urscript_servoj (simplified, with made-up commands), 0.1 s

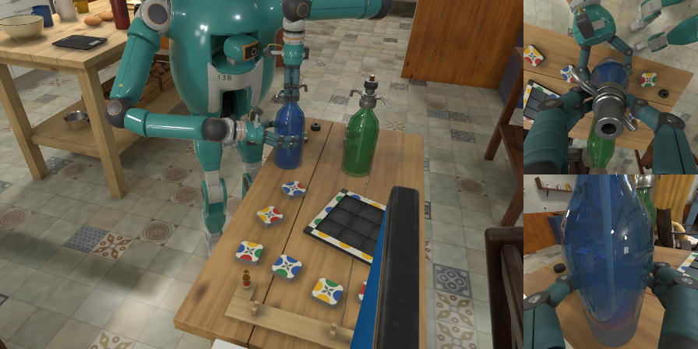R joints 47 39 -52 104 111 -25 24, 412 86 109, 10 98 -18, 100 -10 0, 86, tips 0 -53 145, 12 49 146, -12 50 146. L joints 104 54 -68 113 -80 93 -123, 409 87 244, 0 0 -100, -90 44 0, 36, tips 0 26 145, 12 -26 146, -12 -27 146. Torso joints 452. Base. Camera 1368 -351 708, -76 28 -59, 34 94 1
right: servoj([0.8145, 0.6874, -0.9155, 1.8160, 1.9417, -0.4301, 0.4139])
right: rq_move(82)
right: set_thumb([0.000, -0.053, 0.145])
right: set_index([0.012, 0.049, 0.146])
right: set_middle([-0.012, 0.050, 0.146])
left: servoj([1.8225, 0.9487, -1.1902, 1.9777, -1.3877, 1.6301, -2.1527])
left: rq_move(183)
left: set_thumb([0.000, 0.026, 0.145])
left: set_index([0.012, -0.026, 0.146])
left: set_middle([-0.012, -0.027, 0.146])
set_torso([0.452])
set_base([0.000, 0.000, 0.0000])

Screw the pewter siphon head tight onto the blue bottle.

right: servoj([0.8167, 0.6862, -0.9130, 1.8147, 1.9464, -0.4385, 0.4097])
right: rq_move(112)
right: set_thumb([0.000, -0.022, 0.141])
right: set_index([0.012, 0.026, 0.145])
right: set_middle([-0.012, 0.026, 0.144])
left: servoj([1.8122, 0.9503, -1.1742, 1.9795, -1.3871, 1.6409, -2.5636])
left: rq_move(213)
left: set_thumb([0.000, 0.001, 0.135])
left: set_index([0.012, -0.006, 0.139])
left: set_middle([-0.012, -0.005, 0.139])
set_base([0.000, 0.000, 0.0001])
